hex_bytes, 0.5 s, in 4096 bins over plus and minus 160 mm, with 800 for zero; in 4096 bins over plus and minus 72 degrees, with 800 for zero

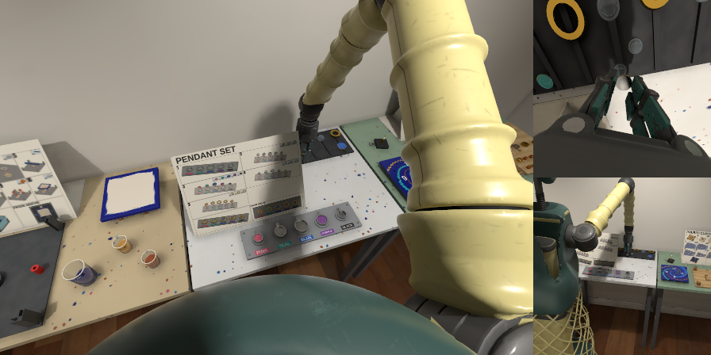R 152 737 738, -1 100 0, 98 1 -20, 25. Base. Head -16 51. Camera 1637, 0 78 63, 100 0 0

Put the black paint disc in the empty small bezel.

340BA17D17FE7EF524D4D800800800800800
